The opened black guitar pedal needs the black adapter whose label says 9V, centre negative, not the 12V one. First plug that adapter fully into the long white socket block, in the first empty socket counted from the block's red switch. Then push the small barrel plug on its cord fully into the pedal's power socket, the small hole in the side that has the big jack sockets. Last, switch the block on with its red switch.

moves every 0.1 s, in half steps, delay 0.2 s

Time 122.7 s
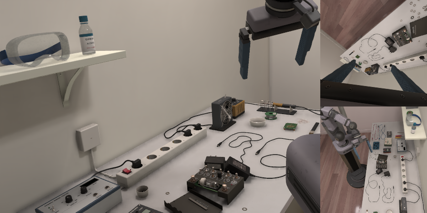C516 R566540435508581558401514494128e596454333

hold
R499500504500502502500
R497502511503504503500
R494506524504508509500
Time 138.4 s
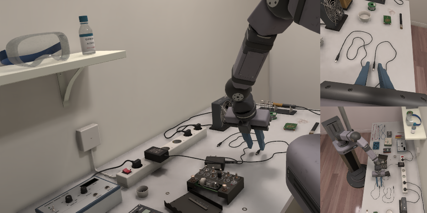C516 R572617487530585543582499443029e566498410

hold
R500500500500500500495
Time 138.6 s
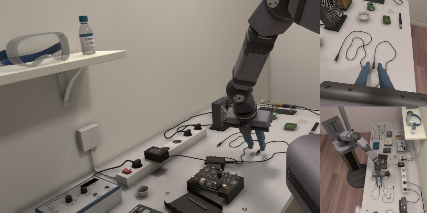C516 R572617487530585543582500443029e566498410

R502504501
R505508503500498500500
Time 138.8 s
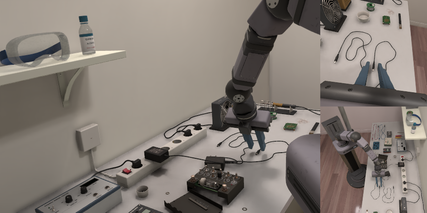C516 R572617487531585543582500442029e566498410

R505510505
R505510505
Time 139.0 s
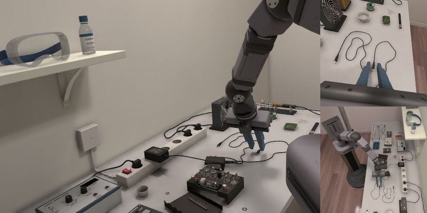C516 R572617487531585543582500442024e566498410

R506508507
R506508507500500502497
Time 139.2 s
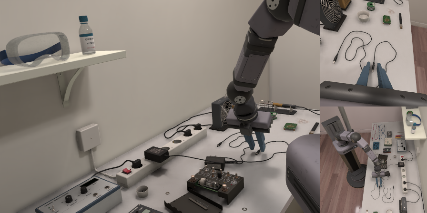C516 R573618488530585543582500443024e567499410

R506508507
R503508505
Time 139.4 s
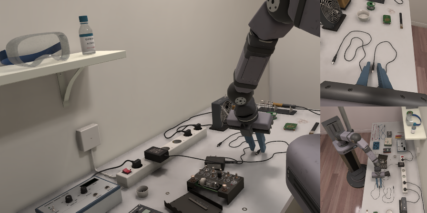C516 R573619488530585543582500443024e567500411

R501506506
R504506507
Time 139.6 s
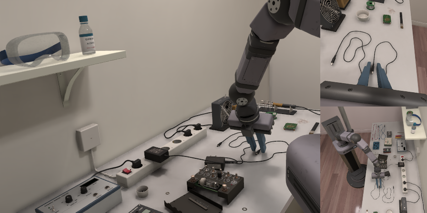C516 R574620489530585543582500443021e568501411

R506508507
R500500500
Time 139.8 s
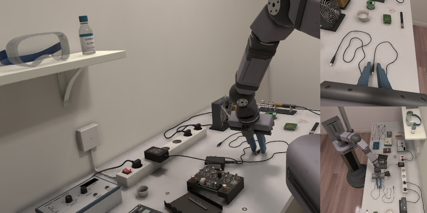C516 R574621490530585544582500443021e568502412

hold
hold
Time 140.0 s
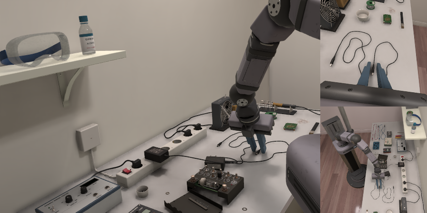C516 R574621490530585544582500443021e568502412

hold
hold
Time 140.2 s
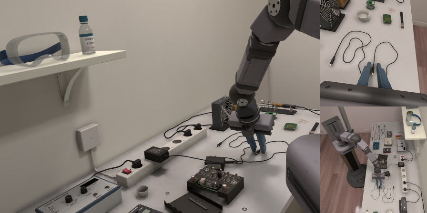C516 R575621490530585543582500443021e568502412

hold
R500500500500500500479
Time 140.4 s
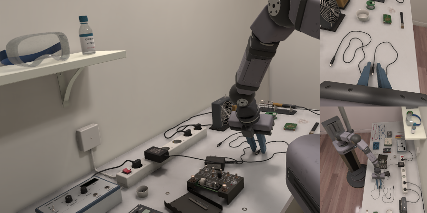C516 R575621490530585544582500443021e568502412

hold
hold
hold
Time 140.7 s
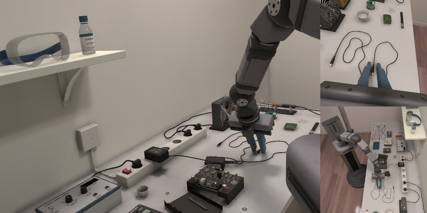C516 R574621490530585544582500443008e568502412

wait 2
R497490497
R492480492502502500500
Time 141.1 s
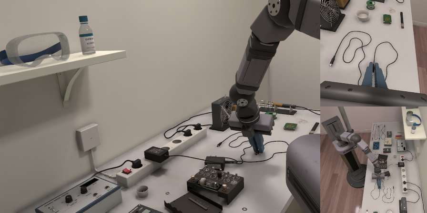C516 R575621490530585544582500443007e568502412

R479464480502506501500
R465456465500508502500
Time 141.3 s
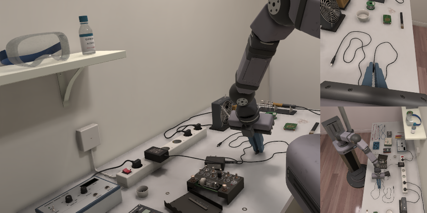C516 R574620490530585544582501443007e568501411

R448456449500506502500
R437466437500504500500
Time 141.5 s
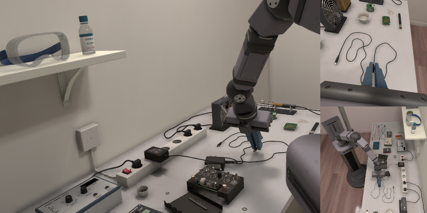C516 R571615487530585544581502441007e567498410

R430474433498504499500
R428484431
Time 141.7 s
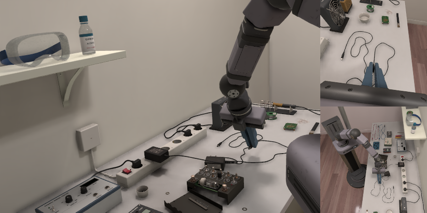C516 R565611481530585544580502440007e564493406

R426494432
R428502433
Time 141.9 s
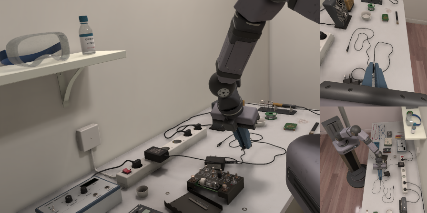C516 R558608474532585543579501439007e559489402

R432516442498502499500
R443528454
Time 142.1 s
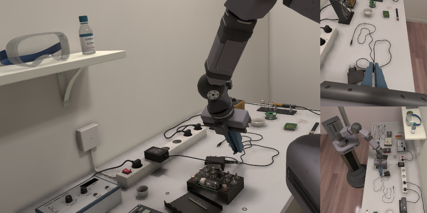C516 R550608466532585542579501438007e555488398

R462530470
R480524486
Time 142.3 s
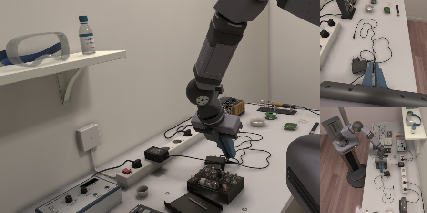C516 R543610460533585542578500438007e550488395

R493514496
hold
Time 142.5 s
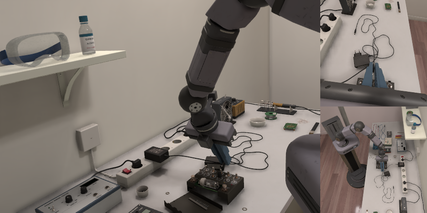C516 R540613458533585541578500438007e546491394

hold
R500500500
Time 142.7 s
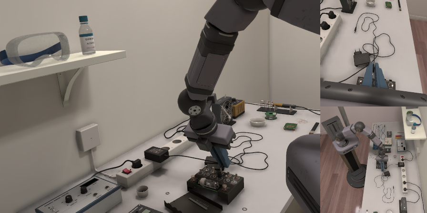C516 R539614457533585541578500438007e545492394

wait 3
R500504500497500503500
R501508498491500506500
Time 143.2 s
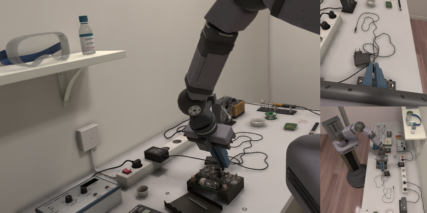C516 R539614457533585541578500438007e545492394

R501516496484500512500
R501518494479500515500
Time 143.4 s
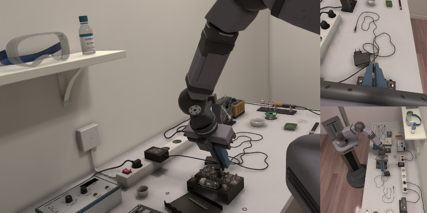C516 R539615457532586540578500438007e546492394

R498514492483500514500
R497508495488500509500
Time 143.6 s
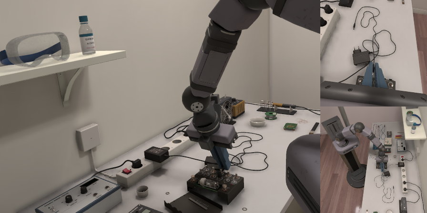C516 R539616457528590534578500438007e548492395

R497504495
R498502499499500502500
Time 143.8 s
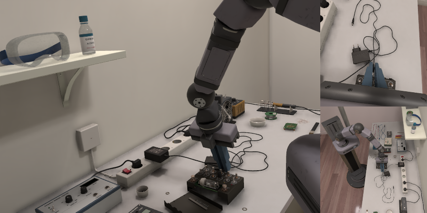C516 R539618456523593529578500438007e550491397

hold
hold
